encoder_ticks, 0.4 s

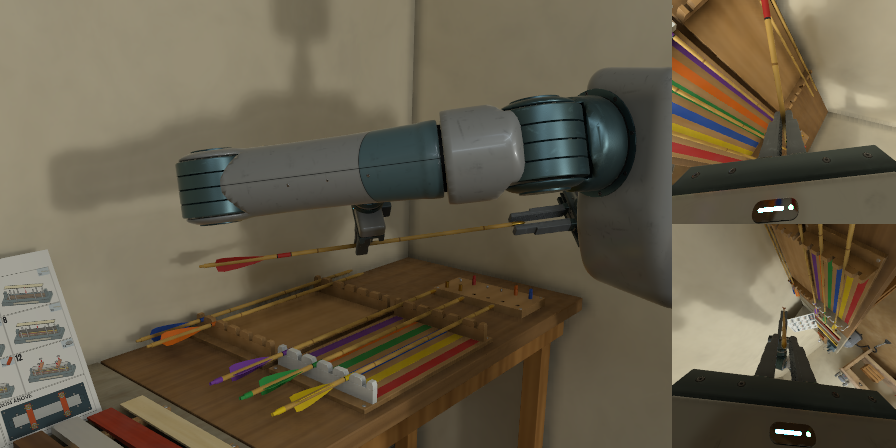R joints 13 21 -1 116 95 -73 90, 540 -95 247, 24 97 -10, -75 12 -65, 20. L joints 74 59 -84 129 41 -62 -22, 625 227 210, 65 -24 -72, 72 -11 69, 7. Torso joints 823. Base. Camera -620 803 581, 90 -38 -23, -39 -92 0
2195,2287,2038,3373,3129,1221,3078,20,2887,2724,1088,3521,2519,1338,1793,7,823,0,0,2048

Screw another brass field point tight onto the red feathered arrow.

2195,2268,2055,3371,3123,1200,2368,20,2978,2667,1075,3412,2803,1252,1656,0,824,0,0,2048
